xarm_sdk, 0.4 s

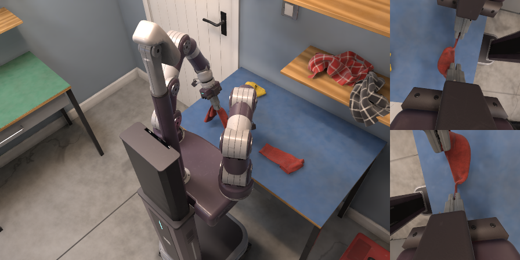R 360 85 869, -1 38 -92, 100 -1 -1, 4. L 360 186 918, -1 -39 -92, -100 1 1, 2. Base. Camera -427 -601 2066, 41 51 -76, 71 -70 -9
right.set_servo_cartesian([359.7, 85.0, 868.9, -179.1, -22.3, 89.4])
right.set_gripper_position(37)
left.set_servo_cartesian([360.3, 186.1, 918.1, 179.4, -22.7, -90.2])
left.set_gripper_position(21)
base.move(0.0, 0.0, 0.0)

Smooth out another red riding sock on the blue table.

right.set_servo_cartesian([360.4, 80.1, 884.9, -179.3, -22.4, 89.4])
right.set_gripper_position(0)
left.set_servo_cartesian([361.4, 191.4, 933.4, 180.0, -21.9, -90.4])
left.set_gripper_position(28)
